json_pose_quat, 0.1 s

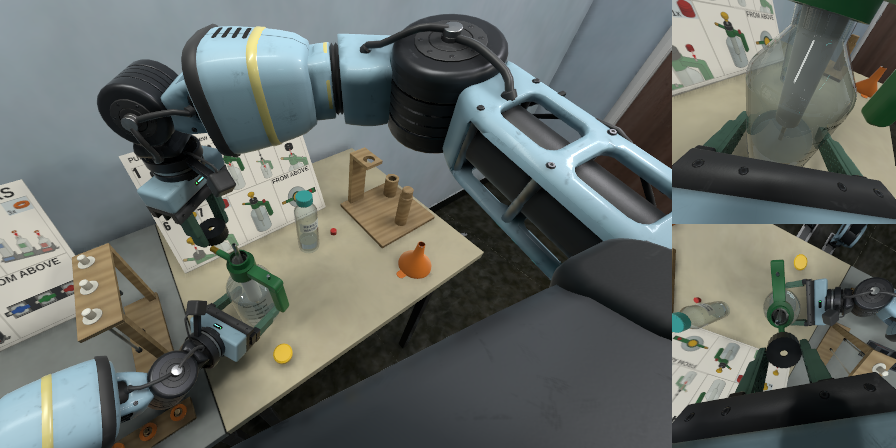R 519 24 1030, 1 -1 -100, -71 70 -2, 44. L 494 3 804, 59 -72 -36, -77 -63 1, 91. Base. Head -24 47. Camera 147 -32 1384, 62 -28 -74, -41 -91 0
{"right": {"position": [0.519, 0.024, 1.030], "rotation": [0.002, -0.388, 0.922, -0.009], "gripper": 0.044}, "left": {"position": [0.494, 0.003, 0.804], "rotation": [0.244, 0.747, -0.351, 0.509], "gripper": 0.091}, "base": [0.000, 0.000, 0.000], "head": [-0.422, 0.829]}

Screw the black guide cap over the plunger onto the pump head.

{"right": {"gripper": 0.034}, "left": {"position": [0.494, 0.004, 0.804], "gripper": 0.084}, "head": [-0.421, 0.829]}
